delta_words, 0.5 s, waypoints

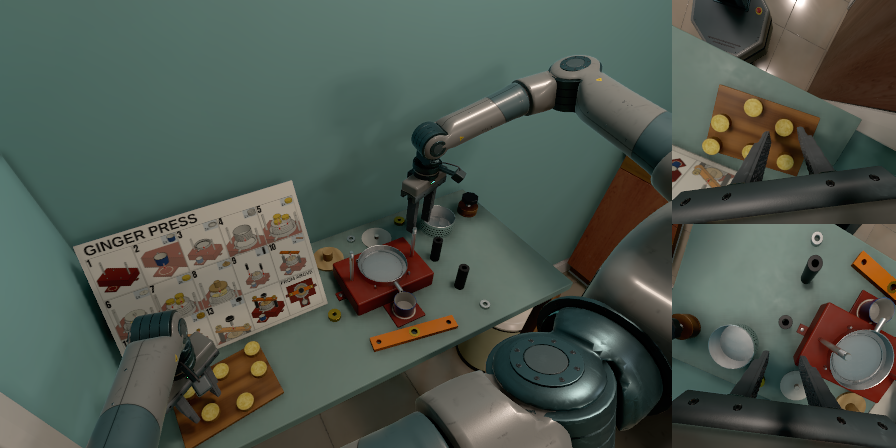R 198 737 787, -1 100 0, -73 0 -68, 54. L -302 787 324, 0 100 0, -51 0 -86, 49. Base. Camera 841, -3 68 73, 100 4 0

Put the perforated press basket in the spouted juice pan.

R right 73 down 8 away 78 cw 5 open 40 L left 1 B500500500
